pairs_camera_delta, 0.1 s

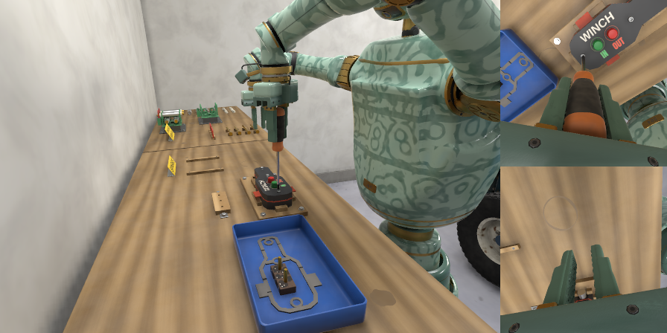R 32 -146 1019, 5 93 35, 98 -12 18, 18. L 64 -74 674, 5 93 35, 63 -31 71, 29. Base. Camera 375, -5 -93 -35

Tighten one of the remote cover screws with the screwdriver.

L: position x=+0 y=+0 z=-1 rotation rx=-1.4 ry=-27.1 rz=-10.3 grip=-29 | base forward=+0 left=+0 turn_left=+0.0
